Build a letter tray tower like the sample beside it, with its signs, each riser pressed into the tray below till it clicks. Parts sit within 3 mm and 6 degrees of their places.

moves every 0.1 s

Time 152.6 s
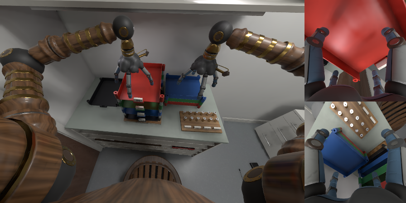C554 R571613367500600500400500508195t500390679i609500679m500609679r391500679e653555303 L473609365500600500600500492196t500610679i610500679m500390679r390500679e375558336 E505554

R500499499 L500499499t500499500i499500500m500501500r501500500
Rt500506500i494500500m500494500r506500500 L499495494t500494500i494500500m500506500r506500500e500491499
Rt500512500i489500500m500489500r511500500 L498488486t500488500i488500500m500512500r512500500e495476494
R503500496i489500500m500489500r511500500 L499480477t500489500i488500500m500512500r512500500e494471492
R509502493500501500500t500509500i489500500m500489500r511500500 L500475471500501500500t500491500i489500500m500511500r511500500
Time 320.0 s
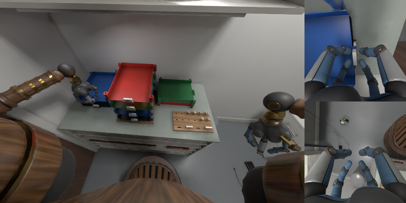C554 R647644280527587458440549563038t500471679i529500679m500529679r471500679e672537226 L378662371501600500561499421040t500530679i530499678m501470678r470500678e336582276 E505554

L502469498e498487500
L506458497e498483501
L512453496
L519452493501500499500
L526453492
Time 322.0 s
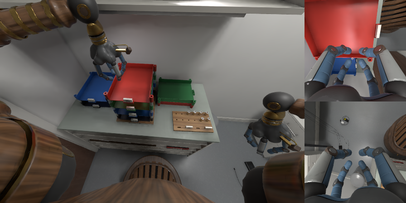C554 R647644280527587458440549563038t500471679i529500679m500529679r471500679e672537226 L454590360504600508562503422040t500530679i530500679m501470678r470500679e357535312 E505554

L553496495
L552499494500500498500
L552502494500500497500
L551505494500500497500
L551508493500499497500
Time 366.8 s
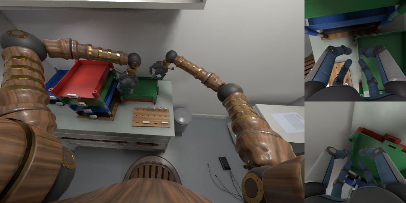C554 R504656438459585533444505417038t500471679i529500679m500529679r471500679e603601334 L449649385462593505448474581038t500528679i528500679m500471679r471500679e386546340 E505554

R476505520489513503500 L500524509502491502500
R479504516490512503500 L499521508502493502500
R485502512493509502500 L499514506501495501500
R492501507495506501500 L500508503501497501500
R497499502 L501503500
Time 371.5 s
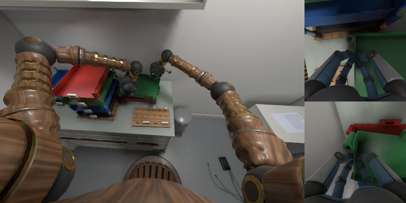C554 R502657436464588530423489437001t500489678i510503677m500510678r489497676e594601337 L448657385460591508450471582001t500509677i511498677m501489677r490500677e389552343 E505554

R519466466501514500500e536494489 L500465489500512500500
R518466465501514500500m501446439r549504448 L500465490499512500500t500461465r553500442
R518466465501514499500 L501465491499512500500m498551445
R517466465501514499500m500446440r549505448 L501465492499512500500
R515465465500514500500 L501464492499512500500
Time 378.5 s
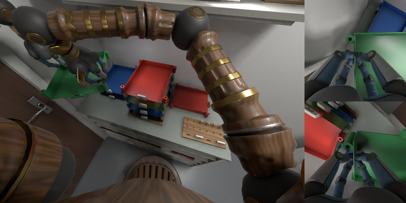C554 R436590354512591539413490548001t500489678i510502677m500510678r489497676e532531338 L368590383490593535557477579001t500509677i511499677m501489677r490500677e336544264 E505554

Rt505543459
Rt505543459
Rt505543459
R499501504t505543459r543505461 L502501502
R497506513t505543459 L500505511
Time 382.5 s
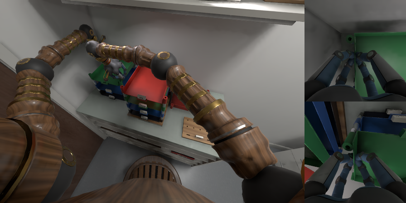C554 R442635408528591530447489584001t500489678i510502677m500510678r489497676e515562336 L397635466507593535588477542001t500509677i511499677m501489677r490500677e378569336 E505554

R502503499t506543458 L501503496
R502504499t506543458 L501504496
R502505499t506543458 L502505496
R502506499t506543458 L502507496
R502507499t506543458 L502508496
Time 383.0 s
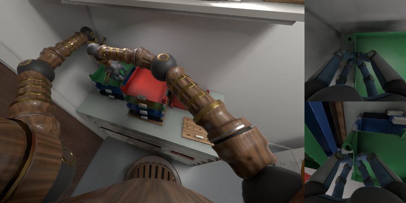C554 R442638408528591530447489584001t500489678i510502677m500510678r489497676e515563336 L397638465507593535588478542001t500509677i511499677m501489677r490500677e378570336 E505554

R502508500t506543458r540505467 L501508496
R502506500t506543458 L501507497
R502503500t506543458
Rt506543458 Lt501462466i451513446m490549450r553495439
Rt506543458
Rt506543458
Rt503529477i463498469m500462468r526503482 Lt501475482i462508468m496534473r538497468
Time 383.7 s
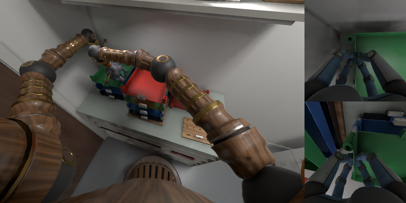C554 R442640408528591530447489584001t500489678i510502677m500510678r489497677e514565336 L397640466507593535588477541001t500509677i511499677m501489677r490500677e378572337 E505554

Rt501506497i493500496m500492496r505501498 Lt500495498i493502497m498507497r508499496
Rt500499500i501500500m500501500r499500500 Lt500501500i501500500m500499500r499500500
Rt500499500i501500500m500502500r499500500 Lt500501500r499500500
Rt500499499i501501499r499501499 Lt500501499i501501499m499499499r499500499
Rt500499499i501501499m500502499r499501499 Lt500501499i501501499m499499499r499500499
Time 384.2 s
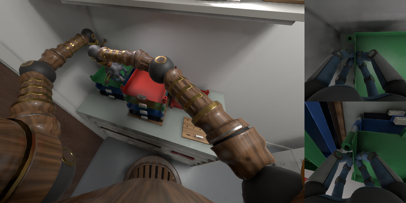C554 R442641408529591529448490585008t500485679i513502678m500513678r486497677e512565335 L397641465507593535588478542007t500513678i514499678m501486678r487501678e379572336 E505554

Rt500493499i507500500m501507500r493502500 Lt500508499i507501499m499492499r491499499
Rt500485499i513499501m500514500r485503501 Lt500516500i515501500m499484500r483499500
Rt500485500i514498501m500514501r483503502 Lt500518500i519502500m499481501r481499500
Rt500491501m500510501r489502502 Lt500511502i511501502m499489502r488500502
Rt500498501i506499501r496501501 Lt500503501r496500501
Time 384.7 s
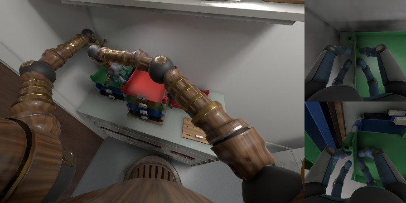C554 R442641408529591529448490585038t500470679i527501678m500528679r470500679e512565335 L397641465507594534588478542042t500531679i531500679m500469678r469500678e379572336 E505554

Lm500501501r500500501
Rm500501500 Li499500500
Ri502499501
R502495498i503499501 L501494498
R502484498e494492497 L501484498e506500505
R501472498500500501500i501500500e495486497 L502472498e505491503
R501462497e497482497 L503464496
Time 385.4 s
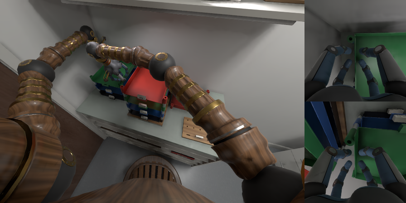C554 R442634408529591529448490585038t500471679i529500679m500529679r471500679e513561335 L397635465507594535588478542040t500530679i530500679m500470679r470500679e378569336 E505554

R501460494500500504500 L506461493501502501500
R500462488501500510500 L513468485503505502500
R502467483501501514500 L518476478504507504500
R503471479501501517500 L522483473505509504500
R503474477500500518500 L524486470505510504500
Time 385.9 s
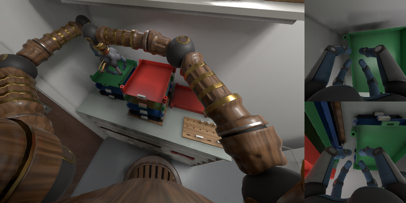C554 R442615401511595531451478585038t500471679i529500679m500529679r471500679e532550342 L404619457505592540593481531040t500530679i530500679m500470679r470500679e369561328 E505554

R504476476500500519500e549496512 L524489469504510504500
R505478475500500519500e550499509 L525490468504511505500
R508479473500499519500 L527491466504512505500
R511480472499499519500 L529491464503512505500
R515479470499499519500 L531489462503513505500
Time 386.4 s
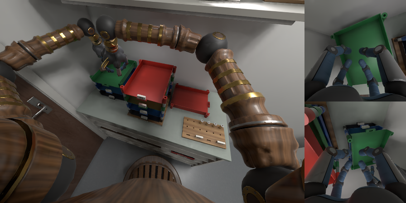C554 R444603388477592532461461584038t500471679i529500679m500529679r471500679e562550347 L418614439505588547599489510040t500530679i530500679m500470679r470500679e359557318 E505554

R519480469499499518500e554513499 L533489460502514506500
R524481468499498515500 L533489459501514506500e495493493
R530483468499497512500 L534487459499515505500e498492496
R537486469499497509500 L533486460497515504500e500489498
R542488471498497505500 L533485462496515504500e503490502
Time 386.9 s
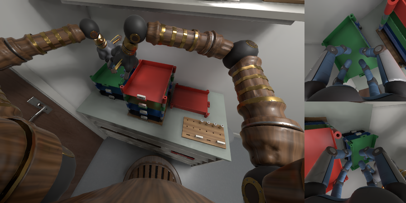C554 R457593371454583531469453583038t500471679i529500679m500529679r471500679e592555344 L436608417509588546598500482040t500530679i530500679m500470679r470500679e355551313 E505554

R545491473498496501500 L532485464495514503500e505488504
R547493474498496498500 L531485466495513502500e507489506
R549495476498497496500 L529485469494512502500
R549497478498497494500 L529485471493512501500
R550500479498496493500e535498481 L529486473493511500500
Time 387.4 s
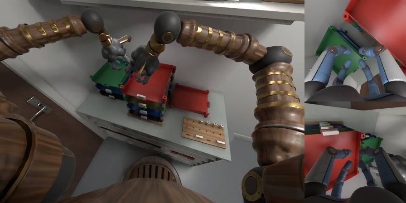C554 R483590358455585526463456581038t500471679i529500679m500529679r471500679e615556335 L452600399514592535591502459040t500530679i530500679m500470679r470500679e357544315 E505554

R550501480497496492500e533495480 L530487474493510500500
R550503481496496492500e532498479 L531487474493509500500
R550504481496496491500e530499479 L531488474494508499500
R551506481496497491500e530500477 L532489474494507499500
R550508481495497491500e530502476 L533489475494507500500
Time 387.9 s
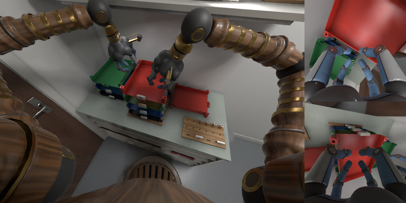C554 R511592347466592519451466580038t500471679i529500679m500529679r471500679e634555323 L469594384520596522583495444040t500530679i530500679m500470679r470500679e363540321 E505554

R550509481494497491500e527503476 L536490475494506500500
R549510481493497492500e526505475 L538491475495505500500
R548512480493497492500e526507474 L540493474496505500500
R548514480493497492500e525509473 L541494474496504500500
R547515480492497493500e525510471 L542495474496503500500
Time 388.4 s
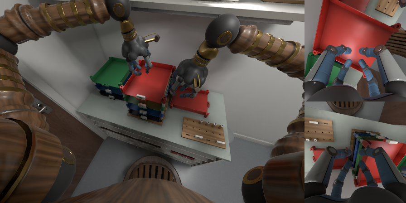C554 R538599337479598507443483580038t500471679i529500679m500529679r471500679e650558307 L490590371521597511577491437040t500530679i530500679m500470679r470500679e377534332 E505554

R546516479491498493500e523510471 L544497474496503501500
R546517479491498493500e522511470 L545500475496503501500
R546518480491498494500e521506467 L544503476497502501500
R545518479491498494500e520489463 L544506477497502501500
R544518478491499494500e518488463 L545509477497502501500
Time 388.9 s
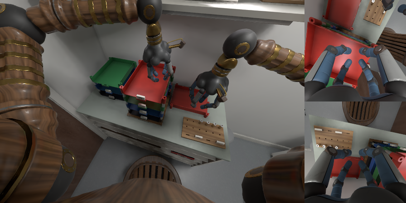C554 R564609325490599490438502579038t500471679i529500679m500529679r471500679e663560288 L515591357518598504575489434040t500530679i530500679m500470679r470500679e399530344 E505554

R543518477491499494500e515486464 L544513478498502501500
R542518477491498494500e513482465 L544516480499502501500
R542518477491498494500e510476466 L542522482499502502500
R541517477491499495500e508477467 L540526484499502502500
R540516476491499495500e507490471 L538530487499502501500
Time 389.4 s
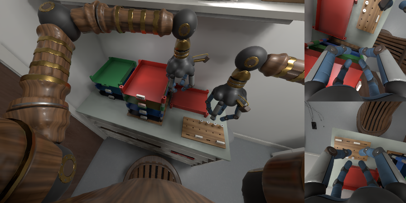C554 R589619313500596473437521575038t500471679i529500679m500529679r471500679e670550266 L539602347514599500573490432040t500530679i530500679m500470679r470500679e426531352 E505554

R539515476492499495500e504485473 L536535488499503501500
R537514477493499495500e501479476 L534538490500504502500
R535512477493499494500e502487479 L532539492500504502500
R533510476494499495500e499482480 L531541493500504501500
R531509476494498496500e497476482 L530542493501504501500
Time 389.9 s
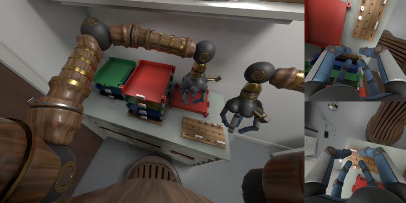C554 R610627299509591459439537570038t500471679i529500679m500529679r471500679e671541251 L559624343509600497568492427040t500530679i530500679m500470679r470500679e449543356 E505554

R530507476495498496500e499485480 L529542493501505501500
R529506475496499496500e501496477 L529543493501505501500
R527505474497499496500e500497476 L530542492501505501500
R525504474497498497500 L531541492501506502500
R524503474497498497500 L531541491501507502500
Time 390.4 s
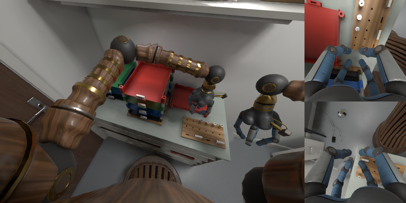C554 R627631285515587453439546565038t500471679i529500679m500529679r471500679e671536237 L576648339504600497561495421040t500530679i530500679m500470679r470500679e472557355 E505554

R523502473498498497500 L532539490502507502500
R521500473499498498500 L531536490502507501500
R517499475500498499500 L529531489502506501500
R511498481 L522522491502505501500
R507498488500499499500 L513513495501504500500
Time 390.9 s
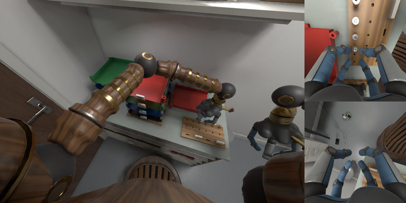C554 R638632273519586452438548562038t500471679i529500679m500529679r471500679e668534220 L593666334499600499551500414040t500530679i530500679m500470679r470500679e493568347 E505554

R502499494 L505505499
R499499498 L500501500
hold
hold
hold
